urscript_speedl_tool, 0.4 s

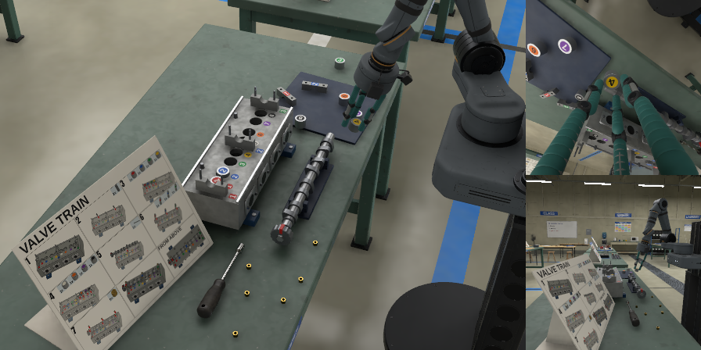R 248 1215 1608, -24 96 12, 78 26 -57, 37. Base. Camera 1320, 0 66 75, 100 -1 0

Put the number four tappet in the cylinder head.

speedl(in_tool([-0.121, -0.088, -0.074, -0.11, 0.02, -0.32]), a=5)
rq_move(193)
set_base([0.000, 0.000, 0.000])
